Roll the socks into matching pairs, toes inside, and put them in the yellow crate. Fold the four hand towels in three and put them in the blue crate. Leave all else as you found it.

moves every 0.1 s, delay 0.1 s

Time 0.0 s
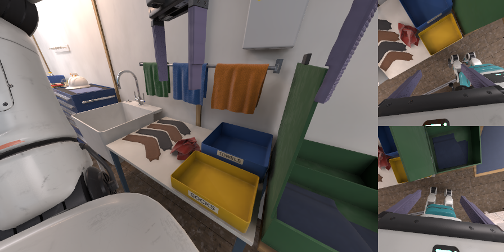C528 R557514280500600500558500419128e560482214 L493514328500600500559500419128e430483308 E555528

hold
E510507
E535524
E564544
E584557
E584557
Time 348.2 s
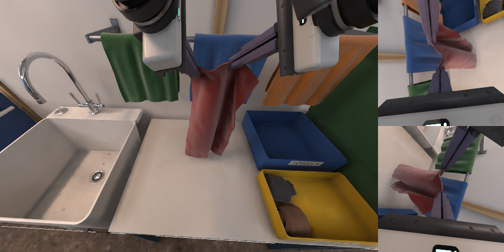C545 R528530335468560574484420558003e619516274 L504535334530569566502568427003e409493279 E500545

R501500502501514501500 L494493507510497506500
R502500502501514501500 L494493507509496505500
R502500502501514501500 L495493507509497505500
L497495504506498503500
R500500500500503500500 L499499501
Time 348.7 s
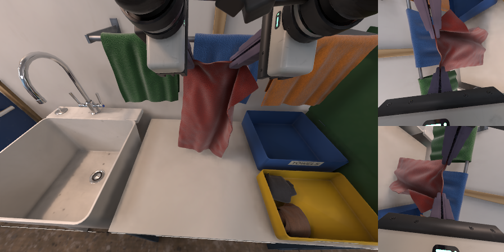C545 R529530336488558581502419558003e610510280 L501531338518559578498580440003e413488277 E500545

hold
hold
hold
hold
hold
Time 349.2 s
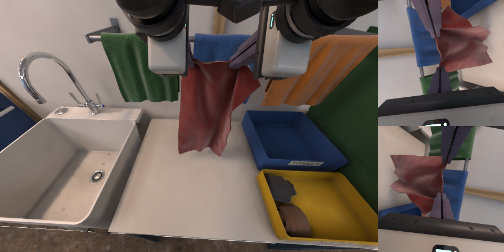C545 R529530336490558581503419558003e609509280 L500531338517558580498581441003e414488277 E500545

hold
hold
hold
hold
hold
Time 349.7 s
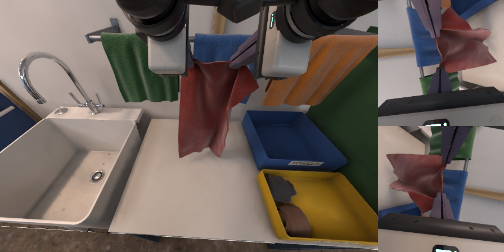C545 R529530336490558581503419558003e609509280 L500531338517558579498581441003e414488277 E500545

hold
hold
hold
hold
hold
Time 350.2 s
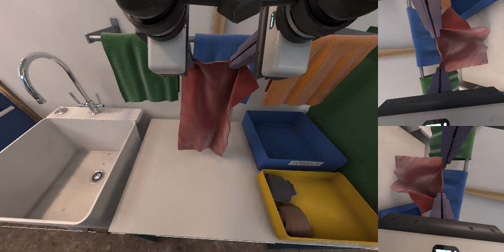C545 R529530336490558581503419558003e609509280 L500531338517558579498581441003e414488277 E500545

hold
hold
hold
hold
hold
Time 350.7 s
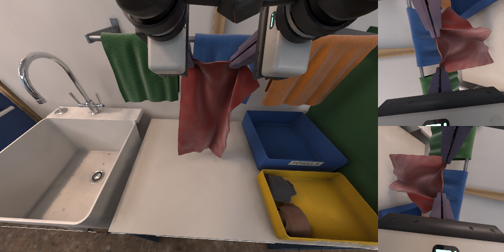C545 R529530336490558581503419558003e609509280 L500531338517558579498581441003e414488277 E500545

hold
hold
hold
hold
hold
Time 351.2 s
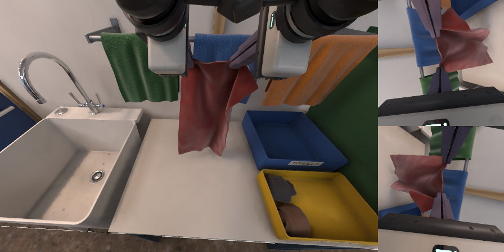C545 R529530336490558581503419558003e609509280 L500531338517558579498581441003e414488277 E500545

hold
hold
hold
hold
hold
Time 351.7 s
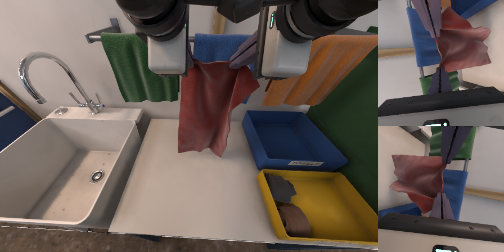C545 R529530336490558581503419558003e609509280 L500531338517558579498581441003e414488277 E500545

hold
hold
hold
hold
hold
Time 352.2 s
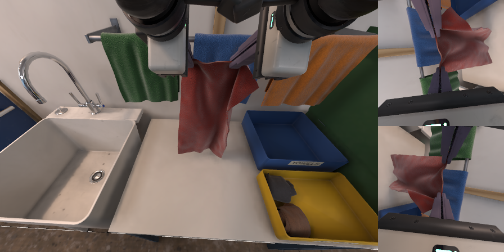C545 R529530336490558581503419558003e609509280 L500531338517558579498581441003e414488277 E500545

hold
hold
hold
hold
hold
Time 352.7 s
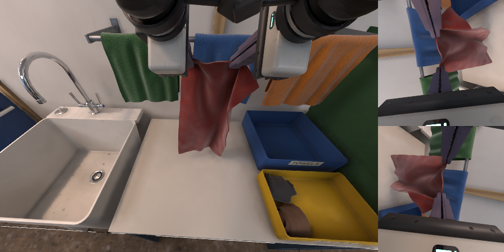C545 R529530336490558581503419558003e609509280 L500531338517558579498581441003e414488277 E500545

hold
hold
hold
hold
hold
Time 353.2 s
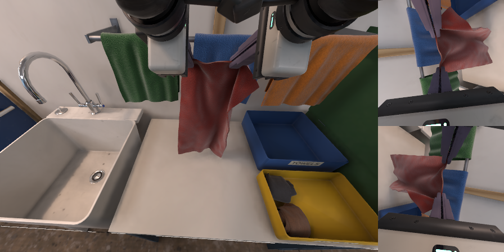C545 R529530336490558581503419558003e609509280 L500531338517558579498581441003e414488277 E500545

hold
hold
hold
hold
hold
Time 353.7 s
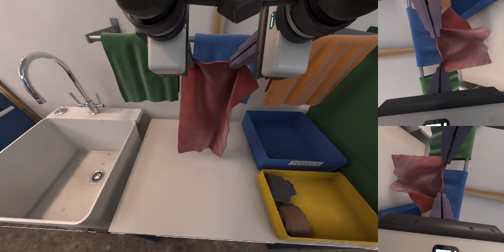C545 R529530336490558581503419558003e609509280 L500531338517558579498581441003e414488277 E500545

hold
hold
hold
hold
hold
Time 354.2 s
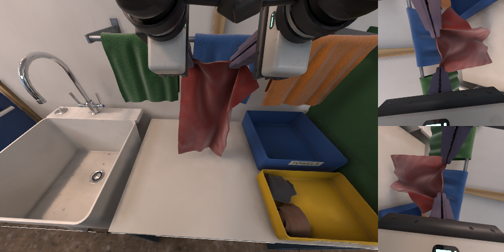C545 R529530336490558581503419558003e609509280 L500531338517558579498581441003e414488277 E500545

hold
hold
R500500500500500501509
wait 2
R500500500500500500500
R503500501500500500509
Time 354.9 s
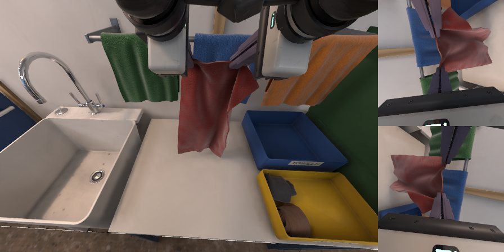C545 R529530336490558581503419558003e609509280 L500531338517558579498581441003e414488277 E500545

R507501501
R508501500
R508501500
R508501500
R509501500
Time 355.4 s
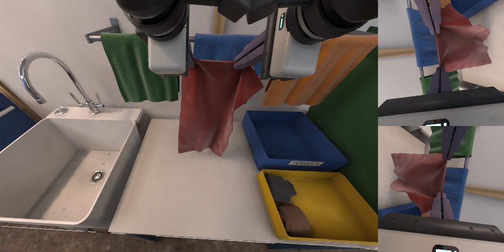C545 R532531337489558581503419558004e612511278 L501531338518558579498581441003e414488277 E500545

R510501501
R511501501
R511501501
R512501501500502499509
R512500501
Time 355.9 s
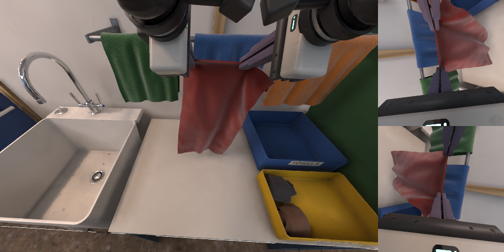C545 R536531337488558581503419558004e615513276 L501531338518558579498581441003e414488277 E500545

R511500501
R510501501 L496500501500499501500
hold
hold
hold
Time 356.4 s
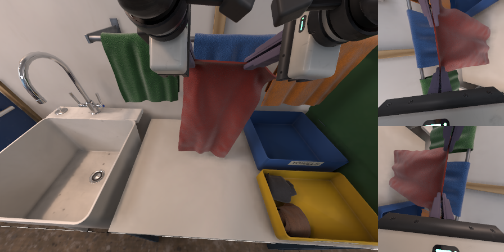C545 R538531337488557581503419558004e618514274 L501531338518558579497581441003e414488277 E500545

hold
hold
hold
hold
hold
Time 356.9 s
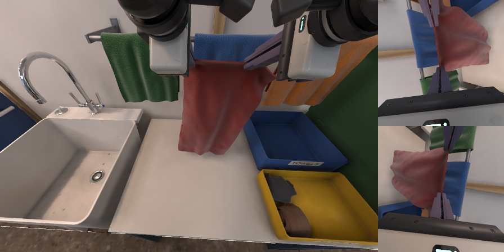C545 R538531337488558581503419558004e618514274 L501531338518558579497581441003e414488277 E500545

hold
hold
hold
hold
hold
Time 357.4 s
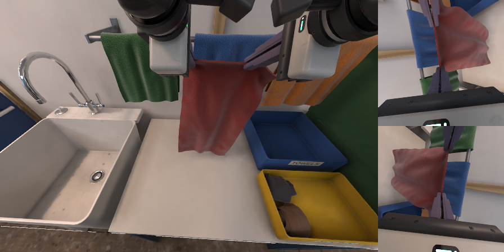C545 R538531337488558581503419558004e618514274 L501531338518558579497581441003e414488277 E500545

hold
hold
hold
hold
hold
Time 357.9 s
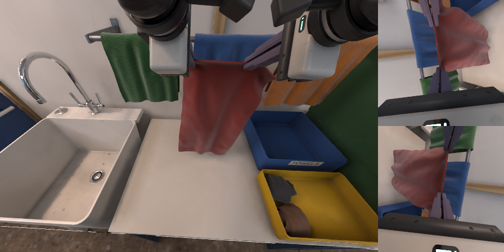C545 R538531337488558581503419558004e618514274 L501531338518558579497581441003e414488277 E500545

hold
hold
hold
hold
hold
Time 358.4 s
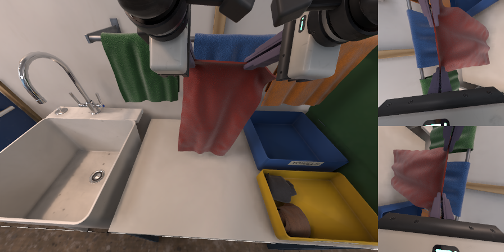C545 R538531337488558581503419558004e618514274 L501531338518558579497581441003e414488277 E500545

hold
hold
hold
hold
hold
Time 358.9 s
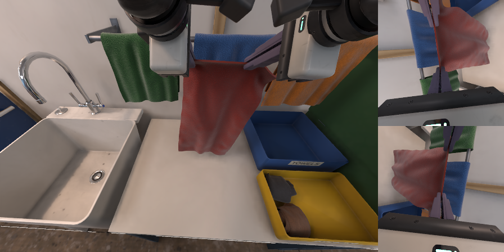C545 R538531337488558581503419558004e618514274 L501531338518558579497581441003e414488277 E500545

hold
hold
hold
hold
hold
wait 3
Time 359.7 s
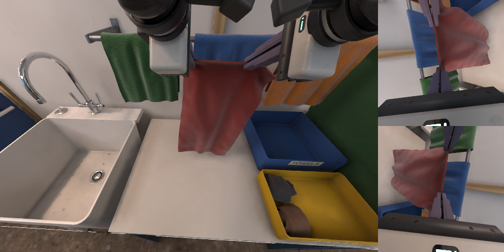C545 R538531337488558581503419558004e618514274 L501531338518558579497581441003e414488277 E500545

hold
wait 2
R507500500500502498500
R511500500
R512500500500503498500
R511500500e504498494
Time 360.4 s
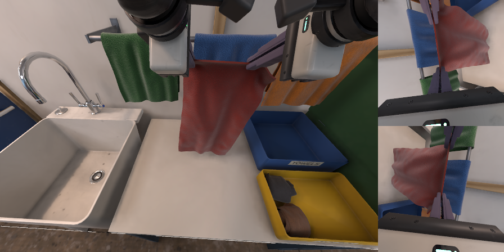C545 R540531337490558581503419558004e618515273 L501531338518558579497581441003e414488277 E500545

R512500501501503498500
R513500501
R512501500501503498500
R513501500
R512500500500503499500
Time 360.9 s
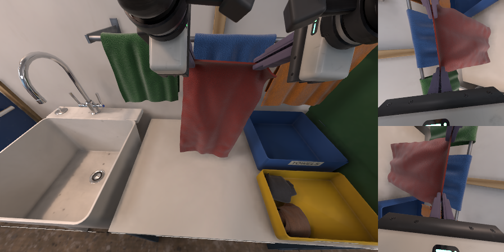C545 R545531337493556582502418557004e621515271 L501531338518558579497581441003e414488277 E500545

R512500500500503498500
R512500500501503498500
R512501500
R512501500500503498500
R511500500500503498500
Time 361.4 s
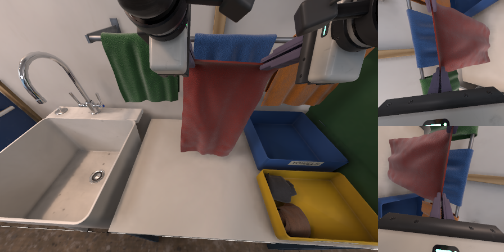C545 R549531336495556583503417556004e623516268 L501531338518558579497581441003e414488277 E500545

R508500501
hold
hold
hold
hold
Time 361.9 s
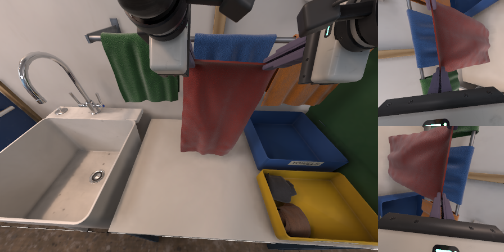C545 R551531336497556583502417556004e623516268 L501531338518558579497581441003e414488277 E500545

hold
hold
hold
hold
hold
